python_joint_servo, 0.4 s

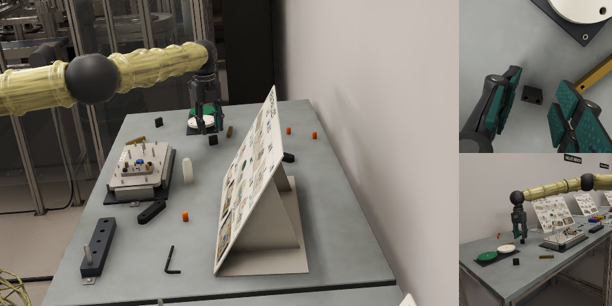R joints 99 38 73 77 -80 -81 -45, 898 -257 61, 0 0 -100, 99 -13 0, 44. Torso joints 614. Base. Camera 226 -1653 672, 42 80 -42, 86 -50 -8
arm.servo_j([1.733, 0.666, 1.279, 1.347, -1.403, -1.412, -0.790])
arm.gripper.move(0.044)
torso.move(0.614)
base.move(0.000, 0.000, 0.000)

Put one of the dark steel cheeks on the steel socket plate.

arm.servo_j([1.724, 0.669, 1.271, 1.352, -1.412, -1.389, -0.796])
